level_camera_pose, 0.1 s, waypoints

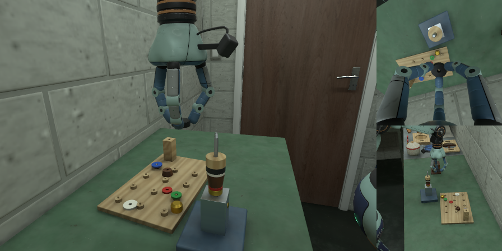R -16 106 378, 0 100 0, -93 0 -36, 27, tips 0 -22 146, 19 10 146, -19 11 146. Base. Camera 1190, -1 30 95, 100 2 0
R496526345500600500407500464027t500500500i500500500m500500500 B500500500

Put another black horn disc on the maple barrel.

R509520337501600500407501463013t500509497i490494495m510494495
